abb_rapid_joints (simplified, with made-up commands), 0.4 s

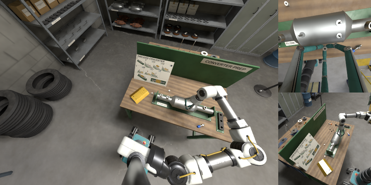R joints 106 57 -97 94 -83 93 -22, 539 -272 148, 0 0 -100, -52 -85 0, 12, tips 0 -11 199, 11 6 199, -12 7 199. Torso joints 306. Base. Camera 97 18 991, 41 19 -89, 41 -91 -1
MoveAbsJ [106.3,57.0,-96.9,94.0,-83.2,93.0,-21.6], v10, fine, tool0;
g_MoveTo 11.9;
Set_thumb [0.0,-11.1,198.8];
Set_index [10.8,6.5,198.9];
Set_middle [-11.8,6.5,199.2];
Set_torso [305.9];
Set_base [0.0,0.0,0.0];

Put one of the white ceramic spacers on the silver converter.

MoveAbsJ [108.3,56.6,-95.6,82.6,-83.5,97.5,-39.3], v200, fine, tool0;
g_MoveTo 0.0;
Set_thumb [0.0,-0.8,195.5];
Set_index [-2.4,-0.4,193.9];
Set_middle [2.2,-1.4,193.4];
Set_base [0.0,0.1,0.0];
